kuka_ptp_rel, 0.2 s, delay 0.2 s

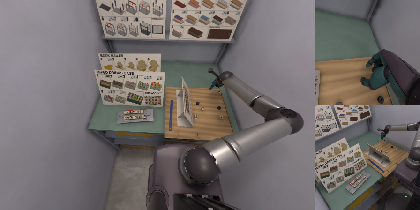R joints 64 80 72 80 78 -47 -113, 655 -252 141, 6 19 -98, 80 -60 -7, 19, tips 15 23 124, 15 71 126, 7 43 74, -10 40 66, -21 39 60. Torso joints 820. Base. Head 3 57. Camera 12 155 842, 54 3 -84, 5 -100 0

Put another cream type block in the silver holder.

PTP_REL {A1 -1.84, A2 3.93, A3 1.32, A4 -9.72, A5 4.34, A6 1.57, A7 -9.22}
GRIP(19.6)
